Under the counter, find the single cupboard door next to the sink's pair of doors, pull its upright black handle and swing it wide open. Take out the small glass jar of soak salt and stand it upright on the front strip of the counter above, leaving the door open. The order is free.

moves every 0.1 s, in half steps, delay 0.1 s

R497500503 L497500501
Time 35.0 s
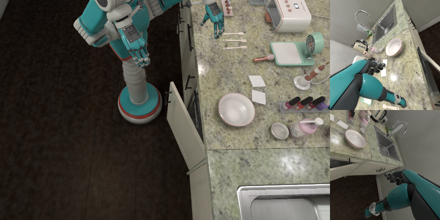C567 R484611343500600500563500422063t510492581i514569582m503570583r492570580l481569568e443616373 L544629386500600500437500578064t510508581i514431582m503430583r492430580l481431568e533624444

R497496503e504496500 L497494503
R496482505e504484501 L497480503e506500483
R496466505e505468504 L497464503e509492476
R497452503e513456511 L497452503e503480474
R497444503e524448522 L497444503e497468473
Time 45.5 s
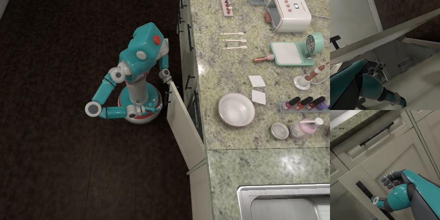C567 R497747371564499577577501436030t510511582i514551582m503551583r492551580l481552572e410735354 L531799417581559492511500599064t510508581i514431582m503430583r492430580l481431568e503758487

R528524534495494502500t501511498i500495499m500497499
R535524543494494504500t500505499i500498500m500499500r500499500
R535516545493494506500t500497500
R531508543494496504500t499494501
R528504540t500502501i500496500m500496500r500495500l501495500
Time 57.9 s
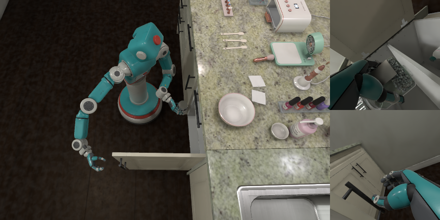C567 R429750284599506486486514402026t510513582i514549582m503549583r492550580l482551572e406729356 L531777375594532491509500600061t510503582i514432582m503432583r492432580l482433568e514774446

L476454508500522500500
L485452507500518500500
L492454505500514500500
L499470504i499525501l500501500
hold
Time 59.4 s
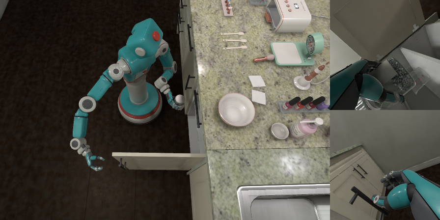C567 R428742284599506486486514402026t510513582i514549582m503549583r492550580l482551572e406722356 L527759376592532478524500597061t510503582i514432582m503432583r492432580l482430566e515766448

R500448504e504460500 L499448502e493458497
R502444505e504458501 L499446502e492458493
R500446504e504460500 L499448502e493458495
R500454504e510464497 L499454502e494458498
R500458504e512466496 L499458502e496458499
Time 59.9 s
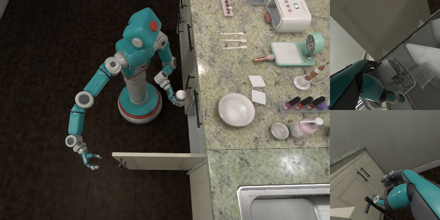C567 R428729284599506486486514402026t510513582i514549582m503549583r492550580l482551572e407711357 L527746376592532477524500597061t510503582i514432582m503432583r492432580l482430566e513755448

R502460505e514468497 L501460503e496458500
R502456505498500499500e514466497 L501458503e496456500
R502454505e514464497 L499456502e496456499
R500454504e513464499 L499458502e496456499
R500450506498500499500e506460500 L499456502e496458499
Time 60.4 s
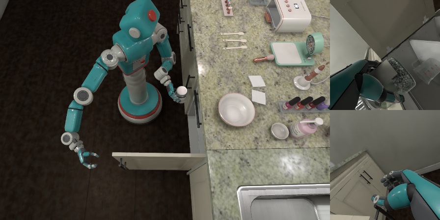C567 R428718284599505486486513402026t510513582i514549582m503549583r492550580l482551572e409701356 L527735376592532477524500597061t510503582i514432582m503432583r492432580l482430566e512744448

R499446508e501458503 L499456502e496458499
R499446508497500497500e501458503 L499458502e496456499
R499448508e504460501 L501458503e496456500
R499442508497500497500e501456503 L501456503e496456499
R499442508e501456503 L499456502e496456499
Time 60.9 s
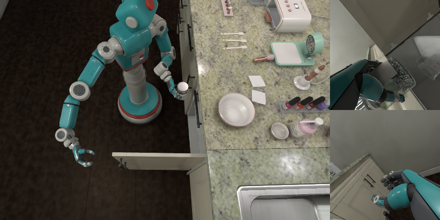C567 R428704284599503486486511402026t510513582i514549582m503549583r492550580l482551572e408690357 L528724376592532478524500597061t510503582i514432582m503432583r492432580l482430566e511732449

R499444508496500499500e504458501 L499456504e496456499
R499444508496500499500e501456503 L499454504e496456499
R501444509497500497500e499456502 L499456502e497456497
R501446509e501458503 L499458502e496456499
R499446508496500499500e504458501 L501458503e496456499
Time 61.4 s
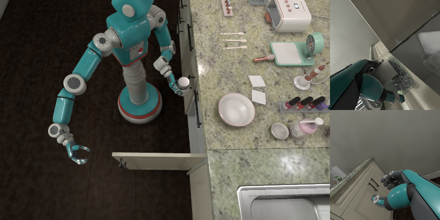C567 R427690285599501486486509401026t510513582i514549582m503549583r492550580l482551572e407678358 L527713376592532477524500597061t510503582i514432582m503432583r492432580l482430566e509721449

R499446508e504458501 L501458503e496456499
R499444508497500497500e502458501 L501456503e496456499
R498446510e501458503 L499456502e497456497
R498446510e502456501 L499456504e496456499
R499444508498500499500e502454501 L499456504e496456499
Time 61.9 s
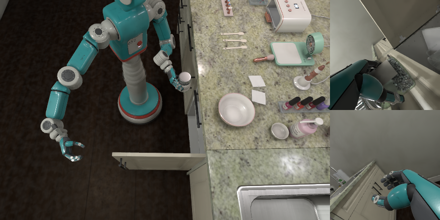C567 R426676286599499486486508401026t510513582i514549582m503549583r492550580l482551572e407666359 L527702376592532478524500597061t510503582i514432582m503432583r492432580l482430566e508709449

R501446509496500499500e504458501 L501458503e497456497
R501444509e501456503 L501456503e497456497
R498446510499500497500e502456501 L499456502e497456497
R498446510497500497500e502456501 L499454504e497456497
R499448508e504458501 L499456504e497458497
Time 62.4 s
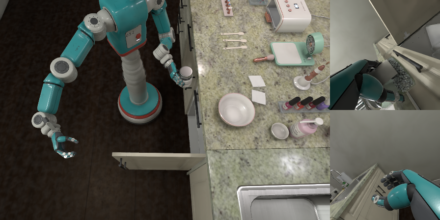C567 R426662286599497486486506401026t510513582i514549582m503549583r492550580l482551572e406654360 L527690376592532478524500597061t511502582i514432582m503432583r492432580l482430566e507698450

R499450508498500499500e502460501 L501458503e495458496
R501454509498500499500e507464498 L501464503e494458498
R501462509e519470494 L501470503e493458502
R501472509e517478495 L499478502e494470500
R502482507e510488497 L499486504e494484498
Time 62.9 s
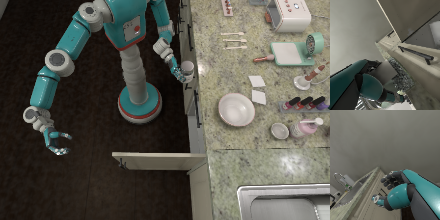C567 R426652287599496486486505401026t510513582i514549582m503549583r492550580l482551572e408644360 L528682376592532478524500597061t510503582i514432582m503432583r492432580l482430566e506688451

Re504496500 Le498496495
R502494507498500499500
L501496503
L501496503500500500500i498525501r501508501
hold
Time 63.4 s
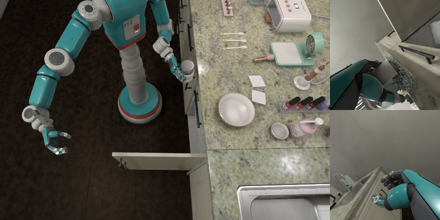C567 R426651287599496486486504401026t510513582i514549582m503549583r492550580l482551572e408644360 L528682376592532478524500597061t510503582i514432582m503432583r492432580l482430566e505687451

hold
L501476503500498500500
L505456504500494500500e514490473
L517444506500488500500e526484465
L533440510500484500500e528480464
L555450514500482500500
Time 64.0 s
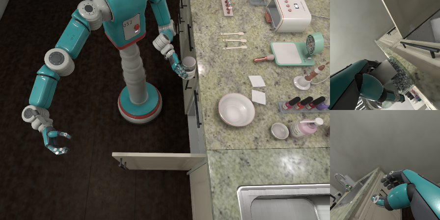C567 R426651287599496486486504401026t510513582i514549582m503549583r492550580l482551572e408644360 L530673377593532483518500598061t511503582i514432582m503432583r492432580l482430566e510685445

L570464518500480500500e521486482
L575480522500482500500e519490494
L571494520500484500500
L566504518500486500500
L560510516498488499500
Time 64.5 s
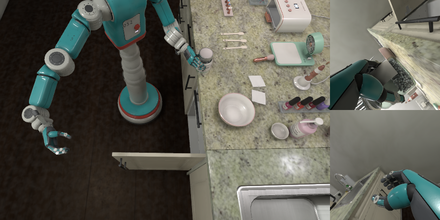C567 R426651287599496486486504401026t510513582i514549582m503549583r492550580l482551572e408644360 L548667381594533498502500600061t511503582i514432582m503432583r492432580l482430566e515682444

L550514514498490499500
L541518511500490500500
L531522509500490500500t499457492
L523522506500492500500
L515520506500494500500
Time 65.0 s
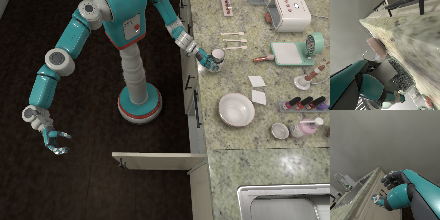C567 R426651287599496486486504401026t510513582i514549582m503549583r492550580l482551572e408644360 L560672383594533507492500600061t510503582i513432582m503432583r492432580l482430566e517681446

L507516505500496500500
L503508503
hold
hold
hold
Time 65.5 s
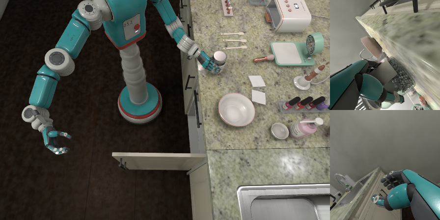C567 R426651287599496486486504401026t510513582i514549582m503549583r492550580l482551572e408644360 L562675384594533510490500599061t509503582i513432582m503432583r492432580l482430566e517681446

hold
hold
L500498504
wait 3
L499500504t500477500i500512502m500506500r500504501
Lt501500500i500501500m500501500r500501500
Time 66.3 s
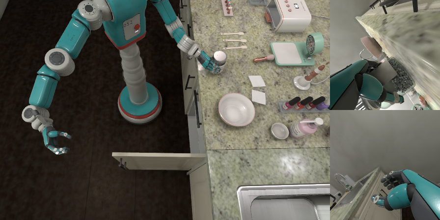C567 R426651287599496486486504401026t510513582i514549582m503549583r492550580l482551572e408644360 L562675384594533510490500599061t509503582i513432582m503432583r492432580l482430566e517681447

Lt500502500i500498500m500498500r500498500l500498499
L499498504t500503500i500496499m500496499r500496499l500496497
Lt500507497i500491495m500491495r500490495l499491492
Lt501516490i500486490m500485490r500488493l498489489
Lt501515491i500488492m500489493l499494494
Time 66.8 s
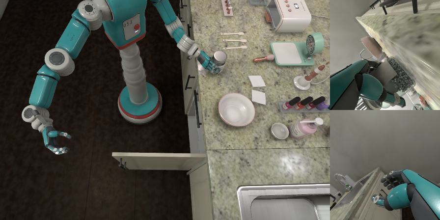C567 R426651287599496486486504401026t510513582i514549582m503549583r492550580l482551572e408644360 L561675384594533510490500599064t509510580i514425580m503424579r492424577l481423561e517682447

Lt500508494i500494494m500495496r500494496l500499499
Lt500505497i500499499
Lt500501499
L499498502
hold
L493498502
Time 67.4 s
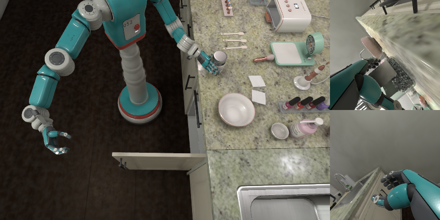C567 R426651287599496486486504401026t510513582i514549582m503549583r492550580l482551572e408644360 L561675384594533510490500599064t510522573i514416573m503416574r492416572l480420558e517681446

L487498501
L476494502
L466492500
L454488498
L446484497
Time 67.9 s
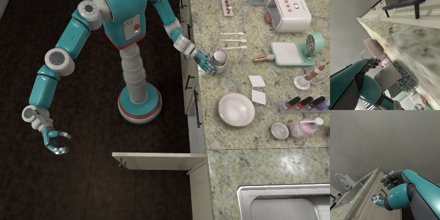C567 R426651287599496486486504401026t510513582i514549582m503549583r492550580l482551572e408644360 L555674383594533509490500600064t510522573i514416573m503416574r492416572l480420558e513683445

L441478497e492498480
L441476497e501494479
L446474497e505490476
L450474496e505488474
L464480499e506490479
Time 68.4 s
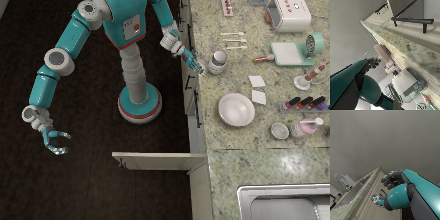C567 R426651287599496486486504401026t510513582i514549582m503549583r492550580l482551572e408644360 L540668381594533509490500600064t510522573i514416573m503416574r492416572l480420558e512682440

L484490503
hold
hold
hold
hold
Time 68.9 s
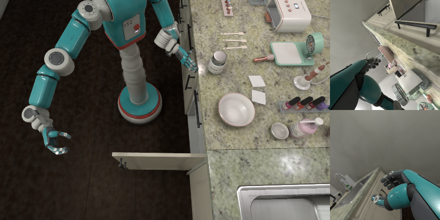C567 R426651287599496486486504401026t510513582i514549582m503549583r492550580l482551572e408644360 L537666381594533510490500599064t510522573i514416573m503416574r492416572l480420558e513681439

hold
hold
hold
hold
hold
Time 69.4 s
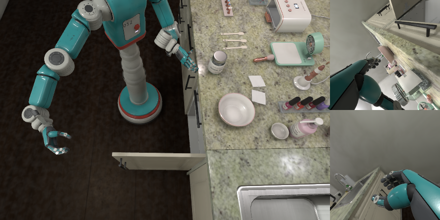C567 R426651287599496486486504401026t510513582i514549582m503549583r492550580l482551572e408644360 L537666381594533510490500599064t510522573i514416573m503416574r492416572l480420558e513681439

done
